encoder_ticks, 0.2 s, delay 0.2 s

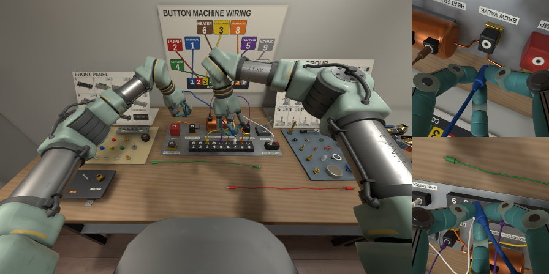R joints 103 13 -94 78 -132 136 130, 531 -98 190, -7 -27 -96, 44 85 -27, 9, tips 0 -14 144, 10 7 145, -9 6 145. L joints 85 20 -66 62 -132 97 140, 697 98 163, 30 -31 -91, -59 69 -42, 9, tips 0 14 144, 10 -7 145, -10 -7 144. Torso joints 308. Base. Head 0 42. Camera 111 1 548, 73 0 -68, 0 -100 0
3215,2200,973,2936,542,3598,3522,9,0,-14,144,10,7,145,-9,6,145,3010,2274,1292,2750,546,3155,3643,9,0,14,144,10,-7,145,-10,-7,144,308,0,0,2048,2047,2531

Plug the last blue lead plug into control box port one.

3181,2177,961,2842,550,3590,3508,0,0,-10,142,-6,3,137,6,2,137,2933,2213,1331,2643,534,3024,3665,0,0,9,142,-6,-3,136,5,-3,136,308,0,0,2048,2046,2531
